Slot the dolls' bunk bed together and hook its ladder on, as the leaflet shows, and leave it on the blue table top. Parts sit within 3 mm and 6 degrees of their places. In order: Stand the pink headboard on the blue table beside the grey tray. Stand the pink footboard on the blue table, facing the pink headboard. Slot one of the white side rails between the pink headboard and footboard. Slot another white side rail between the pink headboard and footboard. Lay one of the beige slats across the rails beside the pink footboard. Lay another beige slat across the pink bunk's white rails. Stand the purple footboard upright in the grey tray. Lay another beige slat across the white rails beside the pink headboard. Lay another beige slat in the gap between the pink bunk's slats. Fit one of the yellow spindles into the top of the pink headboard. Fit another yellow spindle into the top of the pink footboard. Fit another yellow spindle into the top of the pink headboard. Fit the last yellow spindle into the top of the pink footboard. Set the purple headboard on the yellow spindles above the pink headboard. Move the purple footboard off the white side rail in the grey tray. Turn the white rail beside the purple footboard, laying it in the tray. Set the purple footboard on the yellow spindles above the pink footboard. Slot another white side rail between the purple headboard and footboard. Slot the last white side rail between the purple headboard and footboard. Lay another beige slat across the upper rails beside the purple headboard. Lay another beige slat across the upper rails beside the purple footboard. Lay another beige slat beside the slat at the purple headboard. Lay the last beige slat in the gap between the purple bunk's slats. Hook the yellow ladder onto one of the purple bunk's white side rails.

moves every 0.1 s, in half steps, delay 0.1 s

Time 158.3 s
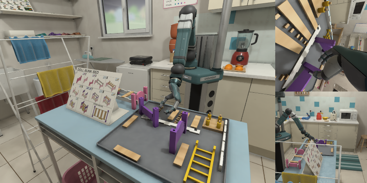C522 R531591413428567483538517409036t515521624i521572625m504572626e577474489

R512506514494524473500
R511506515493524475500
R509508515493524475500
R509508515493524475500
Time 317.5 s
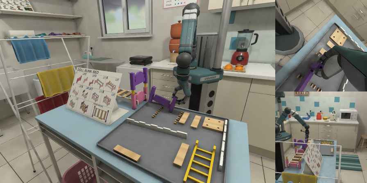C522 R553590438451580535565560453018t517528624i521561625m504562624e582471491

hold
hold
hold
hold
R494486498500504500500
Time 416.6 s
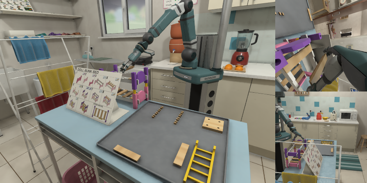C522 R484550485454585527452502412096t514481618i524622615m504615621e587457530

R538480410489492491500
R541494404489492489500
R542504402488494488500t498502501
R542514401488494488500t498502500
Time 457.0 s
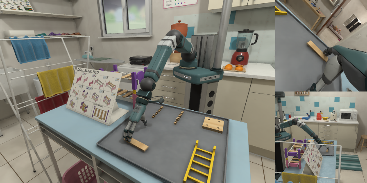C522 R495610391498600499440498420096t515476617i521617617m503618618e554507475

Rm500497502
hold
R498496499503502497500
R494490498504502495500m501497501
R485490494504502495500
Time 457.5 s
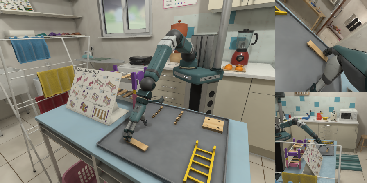C522 R495609391499600499439499420096t515476617i521617617m504617619e554507475

R480494491504502495500m501500500
R483506493503502497500m500502499
R491514496m500503499
R499514502
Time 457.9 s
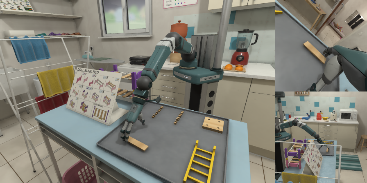C522 R491609390502600502438503422096t515476617i521617617m504616619e552511474

R505510509
R509506515
R513502521
R517500527
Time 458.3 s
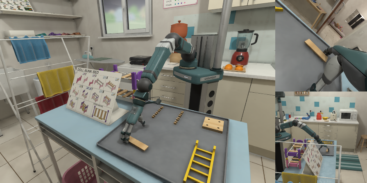C522 R492611391502600502438503422096t515476617i521617617m504618619e552510474

R522498529
R525498528
R529500528
R532500527503498499500
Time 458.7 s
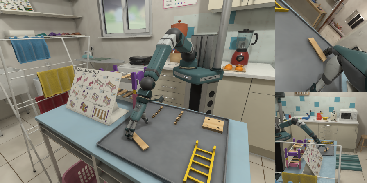C522 R497611397502600502438503422096t515476617i521617617m504618619e554503476

R534500523
R535500519500498500500
R537500516500496500500
R538500512500496500500
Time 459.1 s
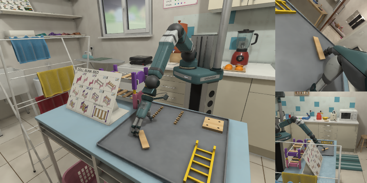C522 R504611403502600502439503421096t515476617i521617617m504618619e557497478

R537500509500496500500
R534500506501496498500
R532498503501496498500
R517488501
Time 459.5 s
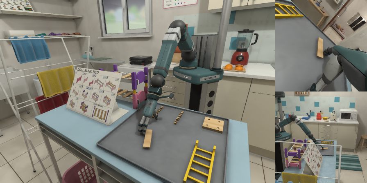C522 R513611405502600502442503419096t515476617i521617617m504618619e561493479

R504478502
R498470504
R499466502
R500478500
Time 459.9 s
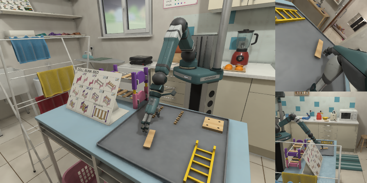C522 R514607405502600502442503418096t515476617i521617617m504618619e562490480

hold
hold
hold
R495500481500494504500
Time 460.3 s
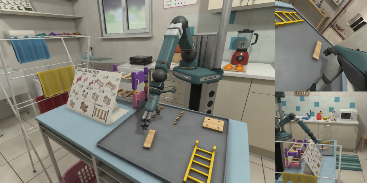C522 R514604405502600503442503418096t515476617i521617617m504618619e563489481

R489502460501488507500
R484504441502482510500
R481504431503480512500
R481504431502480512500
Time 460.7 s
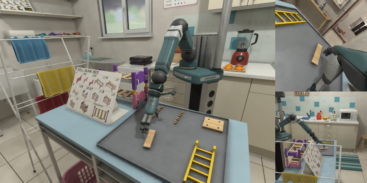C522 R511604395496600504451502413096t515476617i521617617m504618619e561496476

R483504438502482512500
R487502453501486509500
R492502468499492506500
R496500483498496504500
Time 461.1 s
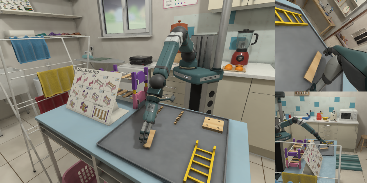C522 R508605384489599505461501408096t515476617i521617617m504618619e560503472

hold
hold
hold
R500516500
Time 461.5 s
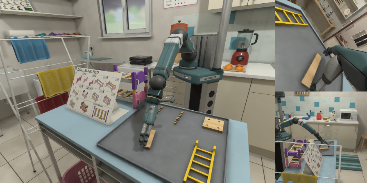C522 R507605382487599505463499407096t515476617i521617617m504618619e560505471

R501530498
R501530498
R502522501
R501510503
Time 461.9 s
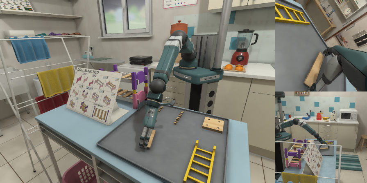C522 R507610382487599505463499407096t515476617i521617617m504618619e560508470

hold
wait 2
R500500500t500505503i500496503m500495503
hold
Ri500496503m500495503
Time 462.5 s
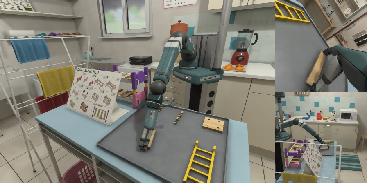C522 R507611382487599504463499407096t515477617i521616618m504617619e559509470

Rt500501500i500499500m499500500
Rt500502500i500497501m500499500
Rt500505502i500495502m500498500
Rt500507502i500494502m500497500
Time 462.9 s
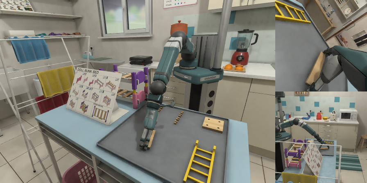C522 R507611382487599504463499407096t515480619i521614619m504613621e559509470

hold
Rt501509502i500492503m500496501
hold
Rt500507502
Ri498490504m501499501
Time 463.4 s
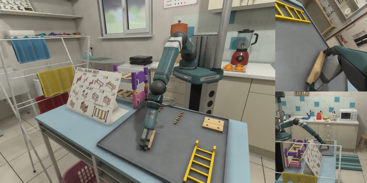C522 R507611382487599504463499407096t515484620i522615619m504609623e559509470

hold
Rt500505502m500506499
hold
Rt500505501i499490504m500506498
Rm500506498
Rm500506498
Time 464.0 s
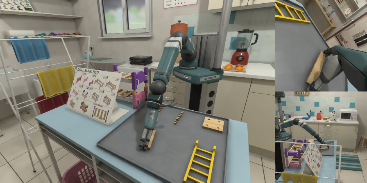C522 R507611382487599504463499407096t515484620i521615619m504615621e560509470

Rm500506498
Rm500506498
hold
hold
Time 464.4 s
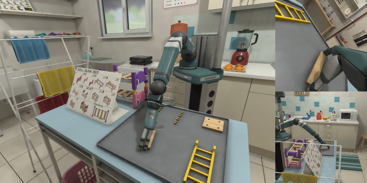C522 R507611382487599504463499407096t515482619i521614620m503624618e560509470

hold
R500476500
R499448502
R499420502
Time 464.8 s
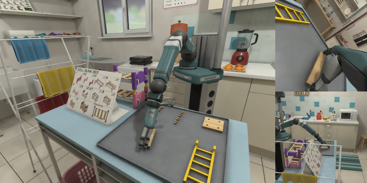C522 R507608382487599504463499407096t515481618i521613620m503624618e560507470

R499406502
R498400504
R495396511499500502500
R491400527501500503500
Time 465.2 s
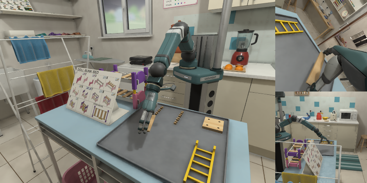C522 R507587383487599504463499407096t515481618i521613620m503625618e563497475

R485406541500500504500
R482414553499500506500
R477422564501500507500
R476430572501502507500
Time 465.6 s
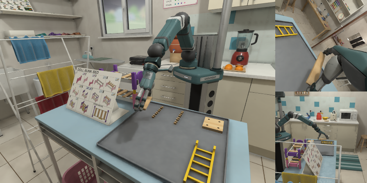C522 R504567392482598504463497407096t515481618i521613620m503625618e566483484

R472438577501502509500
R472448575501502509500
R475456570501502507500
R477464564503502508500
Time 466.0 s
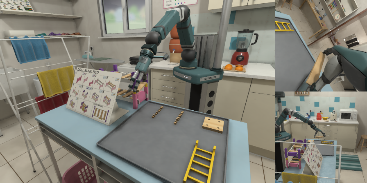C522 R498554408476597504462494408096t515481618i521613620m503625618e570472497

R478470562503502508500
R473470573502504510500
R468466584502504510500
R467468593504506510500
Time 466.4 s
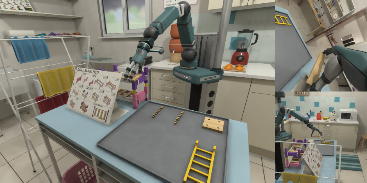C522 R492546426468595506460492409096t515481618i521613620m503625618e574465509

R466472596503506512500
R465478598503506512500
R464482600505508513500
R462488599506508511500
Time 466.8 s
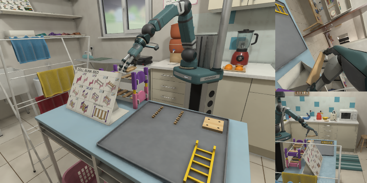C522 R486541444461592509457491410096t515481618i521613620m503625618e578461517

R462492599506510511500
R463498602506510511500
R463502602508510512500
R463506602508510512500
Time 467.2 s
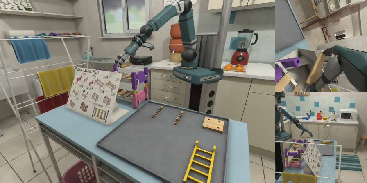C522 R478540465454587516452490413096t515481618i521613620m503625618e582458525

R464510600508510512500
R464514600510510513500
R464516600511512511500
R464526594509512510500
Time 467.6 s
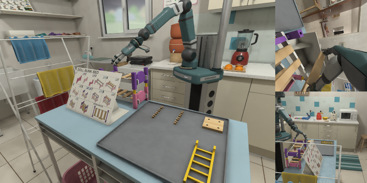C522 R471542487448581525446491416096t515481618i521613620m503625618e583458529

R470540581509510510500
R481554555
R491562527504504502500
R495556511
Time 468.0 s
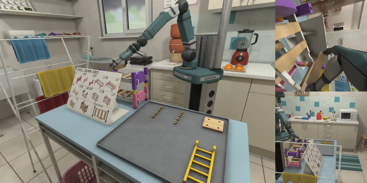C522 R466552501445577532442492419096t515481618i521613620m503625618e578459530

R498542504
R501522503
R502508501
R500500500
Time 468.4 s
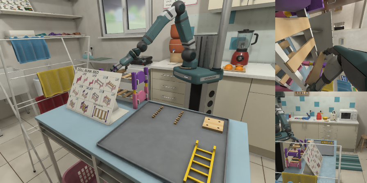C522 R465559502445577532441492419096t515481618i521613620m503625618e572461528

hold
R500500500
R500504500500498504500
R500508500501498507500
R499510497499498506500
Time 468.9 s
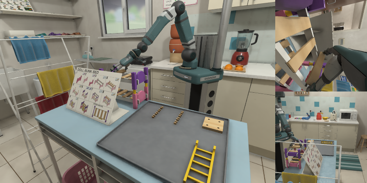C522 R465560502443576532442491419096t515481618i521613620m503625618e572461528

R499510497
R500512500
R501510503502500501500
R501506503
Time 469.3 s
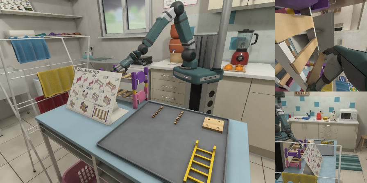C522 R465562502442575532443490419096t515481618i521613620m503625618e570462528

R501504503501500498500
hold
R500502500502500496500
hold
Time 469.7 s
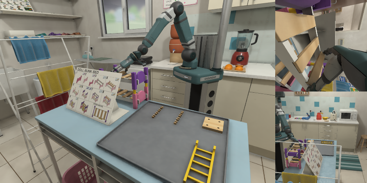C522 R465563502442575532443491419096t515481618i521613620m503625618e570462528

R500500500501500498500
R500500500501500498500
R500500500502500496500
R498502499
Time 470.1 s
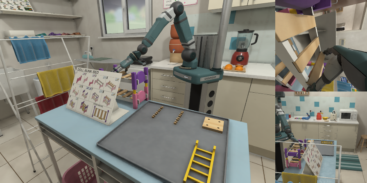C522 R465563502444576533443494418096t515481618i521613620m503625618e570462528

R498502499501500498500
R500502500499500497500
R501502498499500497500
R501504498
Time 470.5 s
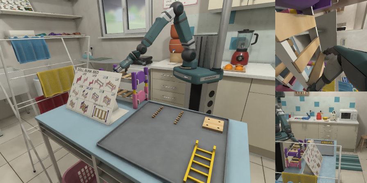C522 R465564502446577533442495418096t514481618i521613620m503625618e569462528

R499508497
R498510499
R500510500
hold
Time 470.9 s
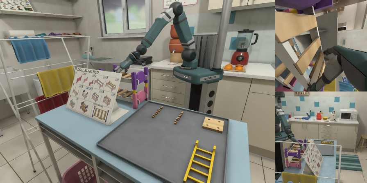C522 R465565501446577533442494418096t514481618i521613620m503625618e568462527

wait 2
R500502500501500498500t501504501i500496501m500502499
Rt501500500i500500501m499500500
Rt499498499i500502499m500502498
Rt503495498i500503498m500504497
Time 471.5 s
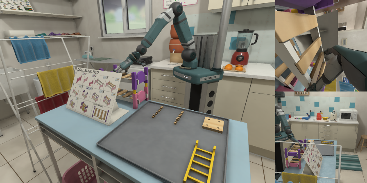C522 R465566501446578533442495418096t514481618i520614620m503625618e568463527

Rt503492496i501509492m501504495
Rt502491495m501499498
Rt499495497i502509492m501496500
Rt499499499i501501498m500495501
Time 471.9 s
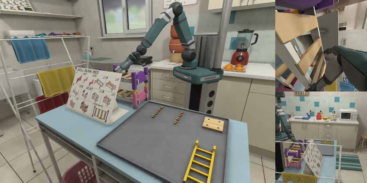C522 R465566501446578533442495418096t516473614i520622615m504628614e568463527

Ri500498502
Ri500497502
Ri500498501
hold
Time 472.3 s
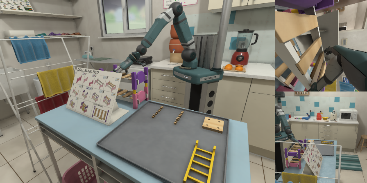C522 R465566501446578533442495418096t515471613i521622614m504623615e568463527

Rm500499500
R499486502t500503502i500496503m500495504
R499462502
R501436498i500496503
R502416496t500502502
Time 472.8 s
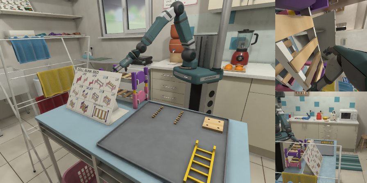C522 R465558501446578533442495418096t515474615i521618617m504619618e573461528

R511414485498498499500t500501500i500498501m500498501
R525424463494496499500t500508503i500493503m500495501
R537444440492492499500t500501500i500499501m500499500
R546464422490490498500i500502499m500501499
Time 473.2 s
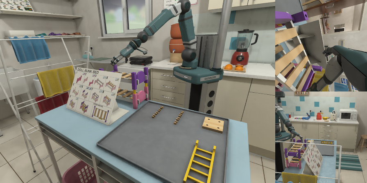C522 R469543496446579530444493417096t515479617i521614619m504615619e582458530

R552482413489488495500m500503499
R556494409487488495500
R557506407487488495500
R558514405487486495500
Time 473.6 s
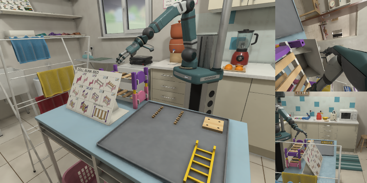C522 R480540477446582518452487414096t515477616i521617617m504618618e588456530

R556520404487486495500
R556524404488486493500
R557528407488486493500
R556532409488488493500
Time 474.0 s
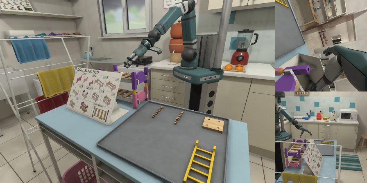C522 R492544457448585506460482410096t515477616i521617617m504618618e588457527

R556534409488488493500
R557538407491488492500
R557540407491488492500
R554540408491488492500
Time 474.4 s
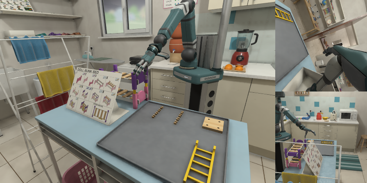C522 R503551437453588495466477409096t515477616i521617617m504618618e585458520

R555542411491490492500
R555544411489490491500
R555544412491490492500
R555546412491490490500
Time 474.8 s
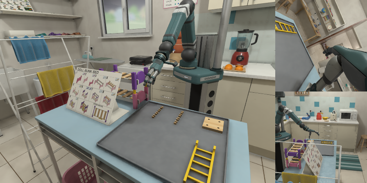C522 R515561418460590486472473408096t515477616i521617617m504618618e581462510

R555546412491492490500
R555548412491492490500
R552548413491492490500
R554550414491492490500
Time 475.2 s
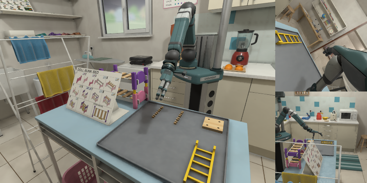C522 R526570399468592478475470408096t515477616i521617617m504618618e578469497

R553550416493494491500
R551550415493494491500
R551550415491494490500
R553550416491496490500
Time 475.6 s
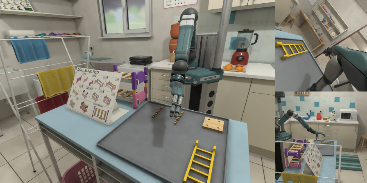C522 R537581381476593473477467408096t515477616i521617617m504618618e577479483

R553550416494496489500
R551550415494496489500
R548548418493496491500
R547546425495496491500
